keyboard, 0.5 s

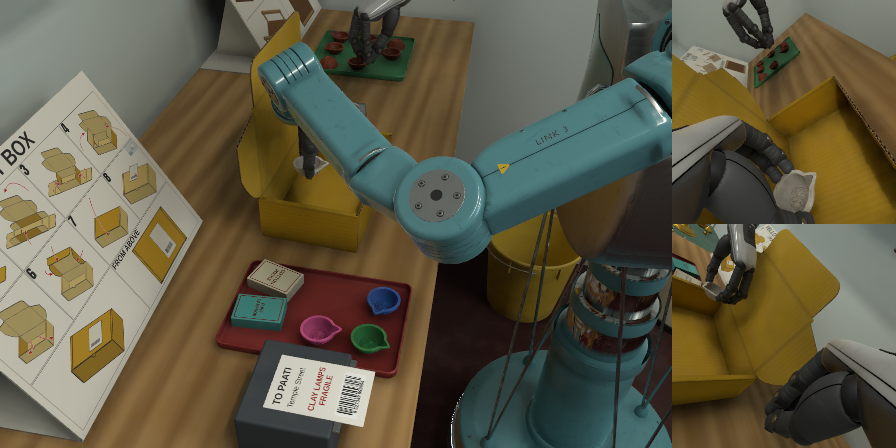R 61 526 1125, -16 99 -7, -90 -17 -40, 0, tips 15 41 124, 21 51 126, 4 50 125. L -40 577 861, 1 100 0, 2 0 -100, 42, tips 15 -18 124, 21 -74 125, 4 -75 125. Base. Camera 700, 0 64 77, 100 0 0

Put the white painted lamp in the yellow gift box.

L> d8 f39 w93 e1 x15 thumb 0 2 1 index 0 -2 1
